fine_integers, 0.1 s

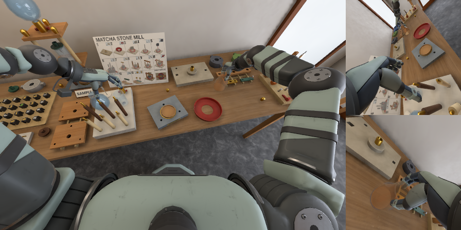R 687 -319 124, 0 0 -100, 100 0 0, 42, tips 13 10 105, 20 65 105, 5 64 105, -8 34 49. L 441 262 261, 0 -1 -100, -63 78 0, 81, tips 13 10 103, 18 -89 104, 3 -89 105, -11 -90 102. Base. Head 0 60. Camera 122 0 624, 49 0 -87, 0 -100 0
68683,-31909,12427,-22161,-22174,0,4225,1254,968,10460,2001,6484,10524,520,6424,10518,-835,3370,4924,44078,26178,26054,10401,-29592,73,8060,1264,1029,10332,1773,-8900,10427,334,-8949,10526,-1054,-9013,10209,0,0,0,14,10502

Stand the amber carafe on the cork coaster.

67566,-29737,16356,-21257,-23037,6,2781,1372,3220,10063,1884,5329,10335,503,5268,10214,-835,3470,4760,44024,26175,26101,10401,-29595,99,8060,1264,1029,10332,1774,-8900,10427,334,-8949,10526,-1054,-9013,10209,-5,26,0,34,10484
